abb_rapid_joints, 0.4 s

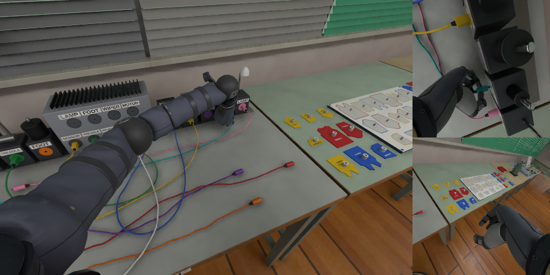R joints 87 86 -46 119 -92 93 -123, 429 -382 1090, 8 24 -97, 94 -34 0, 13, tips 15 27 125, 15 67 126, 7 43 74, -10 40 66, -22 39 60. L joints 74 18 -66 57 -130 78 6, 767 153 842, 81 -26 -52, 39 -43 82, 1, tips 16 -38 105, 19 -62 108, 6 -45 63, -10 -43 56, -22 -42 51. Torso joints 578. Base. Head 20 43. Camera 128 28 1296, 69 25 -68, 34 -94 0
T_ROB_R: MoveAbsJ [86.9,85.9,-45.9,119.0,-92.1,93.3,-123.2], vmax, fine, tool0;
T_ROB_R: g_MoveTo 13.1;
T_ROB_R: Set_thumb [14.9,27.1,124.6];
T_ROB_R: Set_index [15.0,67.1,125.6];
T_ROB_R: Set_middle [6.7,43.3,74.0];
T_ROB_R: Set_ring [-9.8,40.1,66.1];
T_ROB_R: Set_little [-21.6,39.2,59.7];
T_ROB_L: MoveAbsJ [73.5,17.8,-65.7,57.5,-129.9,78.3,6.1], vmax, fine, tool0;
T_ROB_L: g_MoveTo 0.8;
T_ROB_L: Set_thumb [16.5,-37.7,105.3];
T_ROB_L: Set_index [18.6,-61.8,107.5];
T_ROB_L: Set_middle [6.1,-45.1,62.9];
T_ROB_L: Set_ring [-10.0,-43.4,55.8];
T_ROB_L: Set_little [-22.4,-42.2,50.9];
Set_torso [578.2];
Set_base [0.0,0.0,0.0];
Set_head [20.0,42.5];

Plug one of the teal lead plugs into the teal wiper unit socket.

T_ROB_R: MoveAbsJ [87.0,85.4,-45.9,118.9,-92.4,93.6,-123.0], vmax, fine, tool0;
T_ROB_R: g_MoveTo 13.0;
T_ROB_R: Set_thumb [15.0,27.7,123.9];
T_ROB_R: Set_index [14.8,66.3,125.3];
T_ROB_R: Set_middle [6.6,43.4,74.2];
T_ROB_R: Set_ring [-9.9,40.2,66.3];
T_ROB_R: Set_little [-21.4,39.2,59.7];
T_ROB_L: MoveAbsJ [74.6,16.8,-64.7,52.3,-128.2,77.7,3.3], vmax, fine, tool0;
T_ROB_L: g_MoveTo 0.0;
T_ROB_L: Set_thumb [21.4,-61.7,88.3];
T_ROB_L: Set_index [23.0,-37.8,90.5];
T_ROB_L: Set_middle [6.1,-45.1,62.6];
T_ROB_L: Set_ring [-9.9,-43.5,55.6];
T_ROB_L: Set_little [-21.4,-41.2,51.9];
